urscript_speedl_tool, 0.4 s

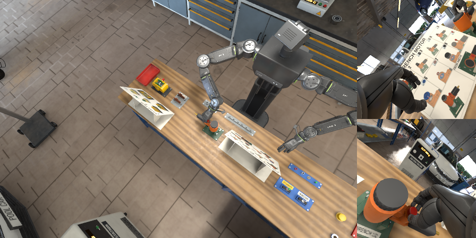R 66 1398 512, 0 100 0, -77 0 -64, 15, tips 13 24 104, 21 52 105, 5 52 105, -8 34 49, -18 34 44. L 546 1331 260, -22 94 -26, 85 31 42, 34, tips 12 -16 104, 20 -62 106, 6 -62 105, -9 -34 55, -18 -33 50. Base. Camera 1548, -11 93 35, 99 12 0

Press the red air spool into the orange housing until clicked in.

speedl(in_tool([0.000, -0.001, 0.000, 0.00, 0.00, 0.00]), a=5) # right
rq_move(188) # right
set_thumb([-0.001, -0.034, 0.007]) # right
set_index([0.002, 0.020, 0.004]) # right
set_middle([0.000, 0.021, 0.006]) # right
set_ring([0.000, 0.000, 0.003]) # right
set_little([-0.001, -0.003, 0.003]) # right
speedl(in_tool([0.000, 0.000, 0.000, 0.00, 0.00, 0.00]), a=5) # left
rq_move(148) # left
set_thumb([0.000, 0.000, 0.000]) # left
set_index([0.000, 0.000, 0.000]) # left
set_middle([0.000, 0.000, 0.000]) # left
set_ring([0.000, 0.000, 0.000]) # left
set_little([0.000, 0.000, 0.000]) # left
set_base([0.000, 0.000, 0.000])
